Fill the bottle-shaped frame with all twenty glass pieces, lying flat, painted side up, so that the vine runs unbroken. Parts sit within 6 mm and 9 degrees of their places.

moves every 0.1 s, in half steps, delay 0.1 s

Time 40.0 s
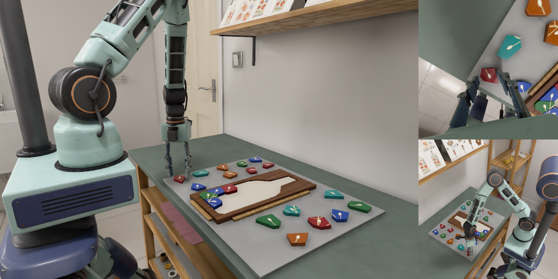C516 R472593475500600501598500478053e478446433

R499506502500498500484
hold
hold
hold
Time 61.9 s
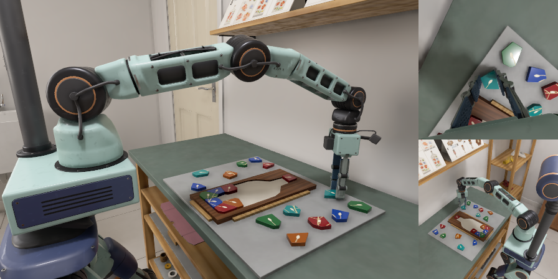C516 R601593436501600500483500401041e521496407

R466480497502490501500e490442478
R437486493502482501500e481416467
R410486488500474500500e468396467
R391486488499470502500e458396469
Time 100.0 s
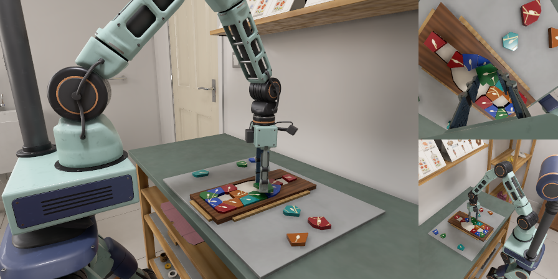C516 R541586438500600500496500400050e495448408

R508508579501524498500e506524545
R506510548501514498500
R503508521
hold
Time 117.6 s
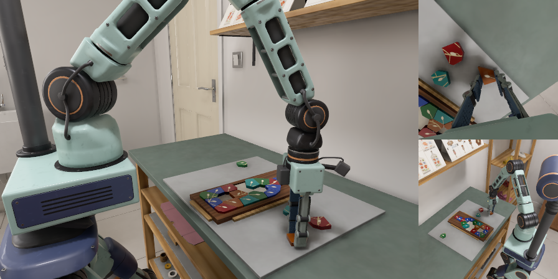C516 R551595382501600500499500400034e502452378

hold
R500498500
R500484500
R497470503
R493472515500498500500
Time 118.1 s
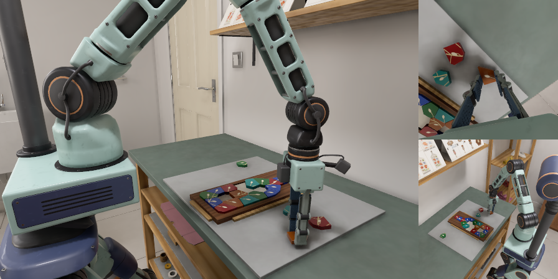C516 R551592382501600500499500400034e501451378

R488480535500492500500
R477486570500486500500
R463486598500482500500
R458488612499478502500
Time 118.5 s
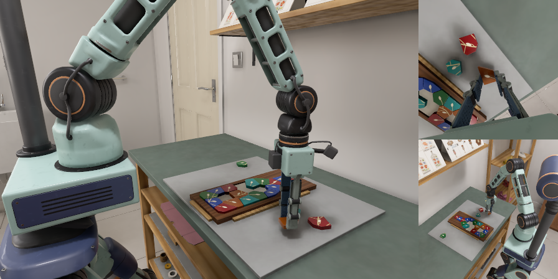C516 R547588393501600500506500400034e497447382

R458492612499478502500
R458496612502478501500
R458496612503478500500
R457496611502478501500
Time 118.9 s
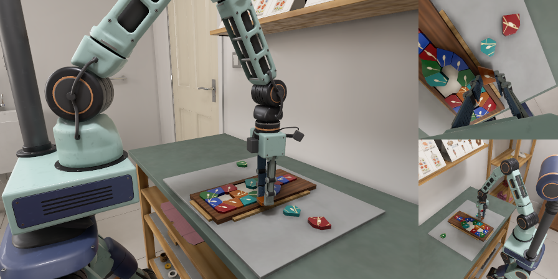C516 R538586418501600500522500403034e494444396

R458500612500478500500
R460504611500478500500e494508553
R461506606502478501500
R470508580502484501500
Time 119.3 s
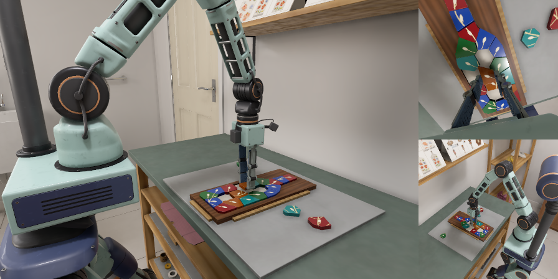C516 R529587443501600500538499408034e491444409

R482510548503490500500
R493506520
R498502506
R500500500500500500500
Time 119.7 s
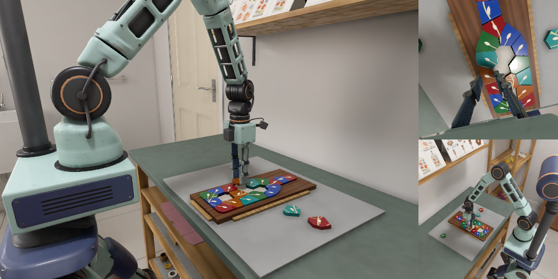C516 R525588452501600501545501410034e491446415

hold
hold
R501504498
R501512498
R500516500
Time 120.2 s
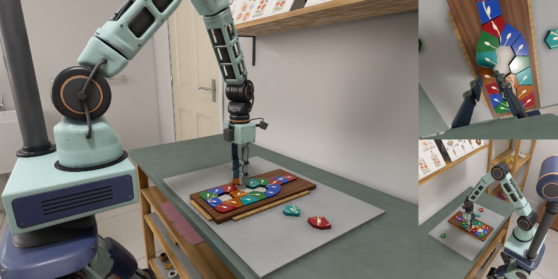C516 R525589452501600501545500410034e491446415

R500518503
R500512503
R499506502500500500510
R500500500500500500506
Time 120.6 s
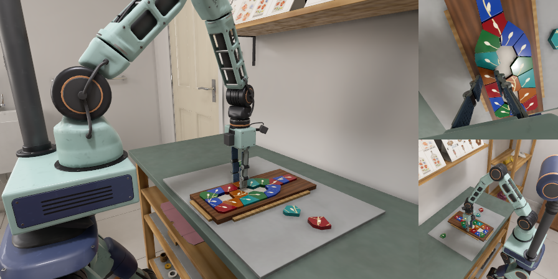C516 R525592452501600501545500410034e493449417

R500500500
hold
R500498500
R500484500
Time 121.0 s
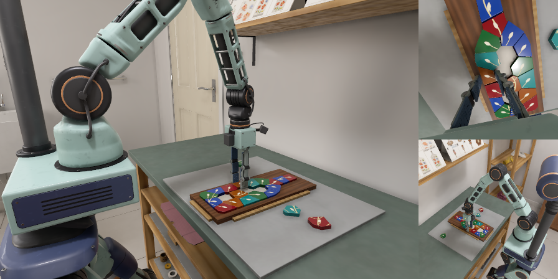C516 R525592452501600501544500410040e493449417

R500472503500502500515
R503474515500510500500
R505482534500522500500
R510490567500542500500
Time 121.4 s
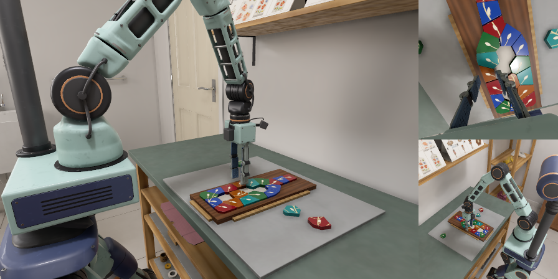C516 R526588453501600501542500409052e490446416

R515492595500560500500
R519496606500568500500
R519498609500570500500
R519502609500568500500
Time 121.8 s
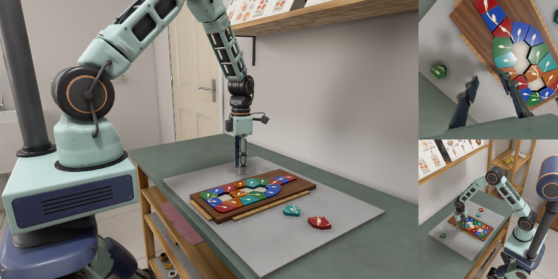C516 R529586472500600501503501400055e488451428

R519506609500568500500
R519510609501570498500
R517512605501566498500
R513514577501550498500
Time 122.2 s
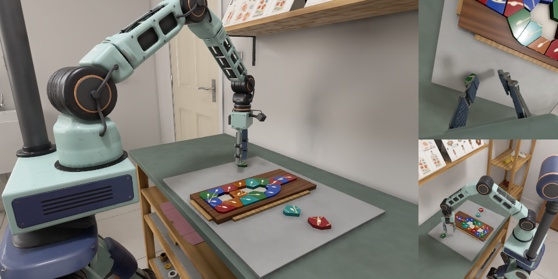C516 R533587496500600500452500412055e486463444

R509514548501532498500
R506508521503514497500
hold
R500500500501500498500
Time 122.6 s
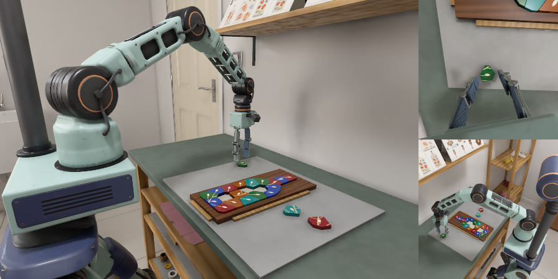C516 R534589508500600500431500428055e485473452

hold
R501502498
R501510498
R501520498
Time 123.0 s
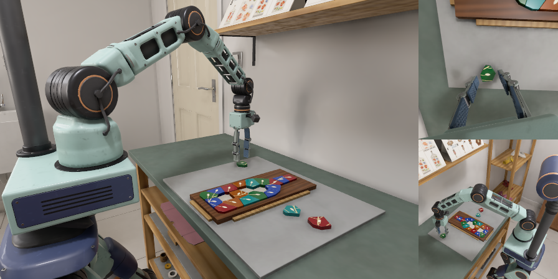C516 R534589508500600501431501428055e485472452

R502524501
R502518501
R500510500
R500506500500500500484
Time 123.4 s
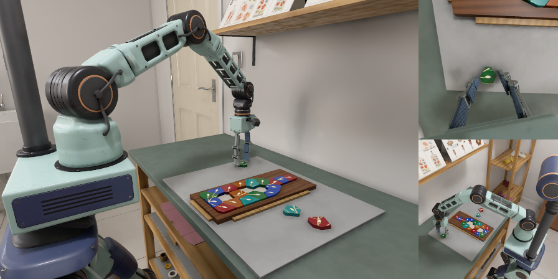C516 R535593508500600501431501428055e486475453

hold
hold
hold
R500496500
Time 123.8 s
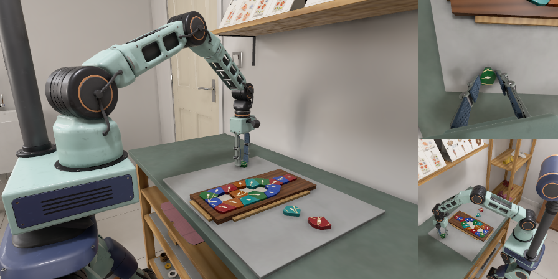C516 R535594508500600501431501428045e486475453

R500482500
R500470497500498500500
R501472487500488500500
R502480473500474500500e512474474
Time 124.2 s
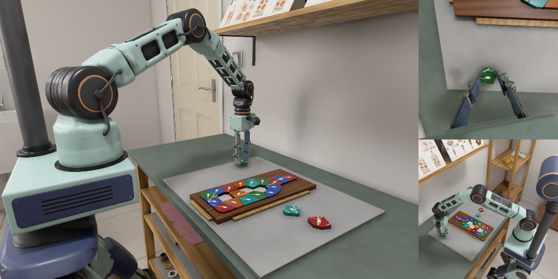C516 R535591508501600501431501427045e485473452

R505486446499448502500
R509486423499426502500
R509488413500416503500
R509492410500416503500
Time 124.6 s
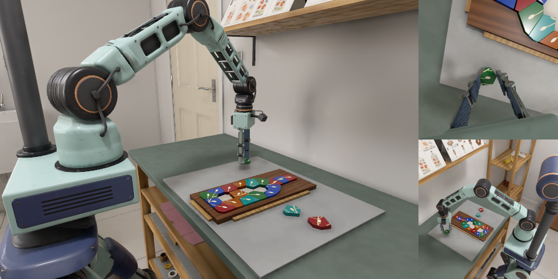C516 R536587497501600501462501408045e488465443

R511496411499416502500
R509496413499414502500
R508496414499414502500
R509498410500414500500
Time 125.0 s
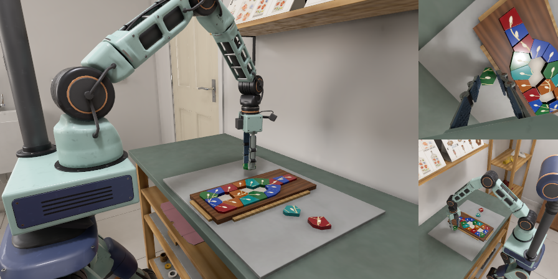C516 R538586477500600501525501403045e494458429

R509500410500414500500
R509500413499416502500
R511502414499416502500
R508506417500420500500
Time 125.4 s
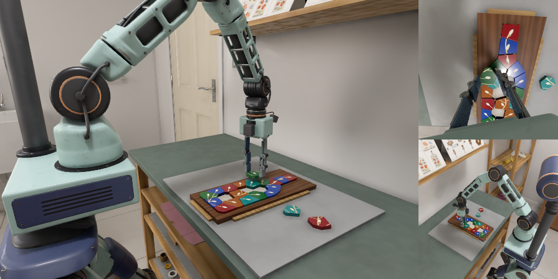C516 R540586458500600500578500438045e498453413

R507510437500440500500
R504510461500462500500
R502506483500480500500
hold
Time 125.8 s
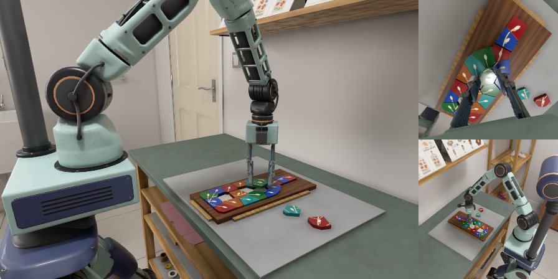C516 R542588444500600500598500479045e501452402

hold
hold
R500506500
R500510500500502500500
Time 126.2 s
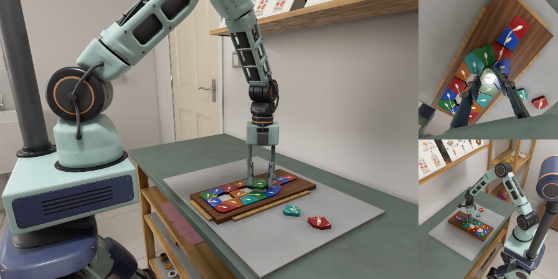C516 R541588443501600500598500482045e501452401

R502512501
R502510501
R502506501
R502502501500500500510
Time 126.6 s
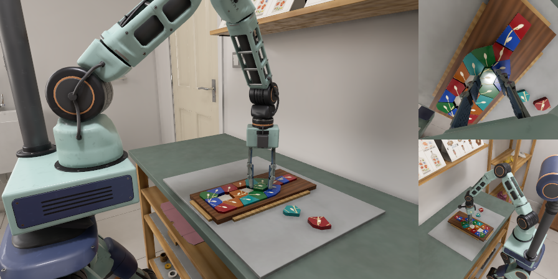C516 R542590443500600500598500481045e502454402

R500502500500500500507
hold
R500500500
R500498500
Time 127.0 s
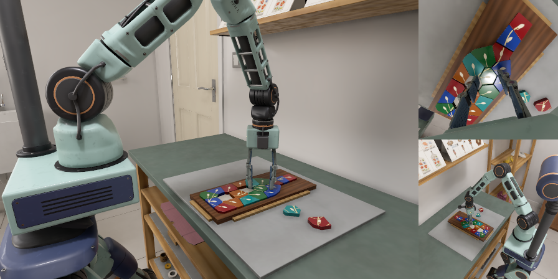C516 R542591444500600500598500481052e503454402

R500488500e498494490
R503478497500498500505
R509478484500494500500
R516484469500486500500
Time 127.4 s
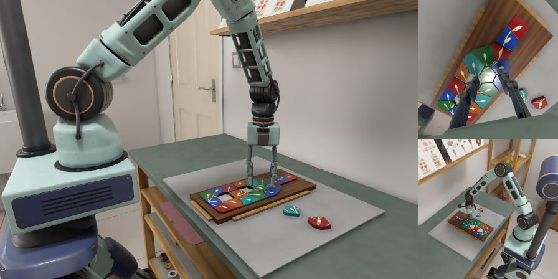C516 R542588443501600500598499482052e502453401

R532492438500470500500
R548496412500458500500
R554504398500452500500
R551512404500454500500
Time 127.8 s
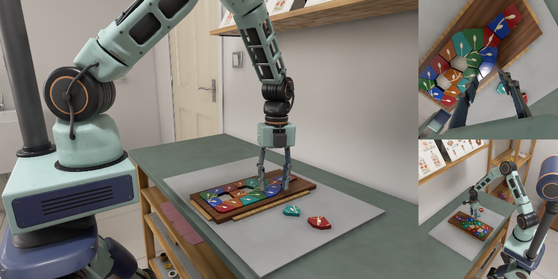C516 R550586428501600500600499506057e503453390

R539516428500464500500
R524518454500478500500
R511510481498490499500
R502504494498496499500
